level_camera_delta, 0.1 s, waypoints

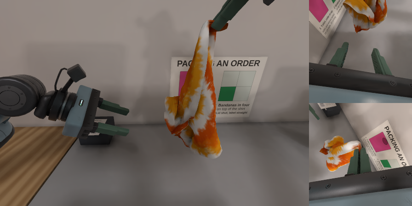R 132 -37 324, -33 69 65, 28 -58 76, 2. L -80 188 307, 83 47 31, 12 39 -91, 54. Base. Head 0 24. Camera 392, 0 41 91, 100 0 0

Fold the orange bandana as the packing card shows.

R501501500500499500502 L525500485531502510497 B500500500 E500503
